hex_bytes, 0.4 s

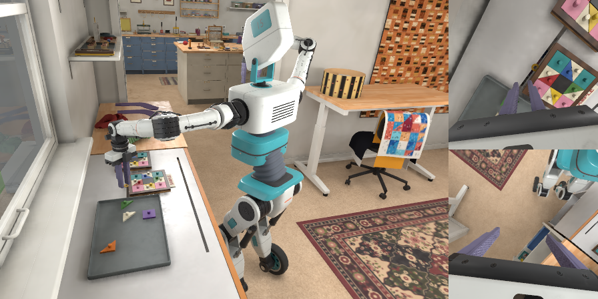R 181 406 1807, 0 100 0, -70 0 -72, 128. L -401 727 1111, 0 100 -1, 50 1 86, 25. Base. Camera 786, 2 44 90, 100 -5 0

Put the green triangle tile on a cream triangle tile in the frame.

80080080080080080000056E5988537F980A78ACED800800800
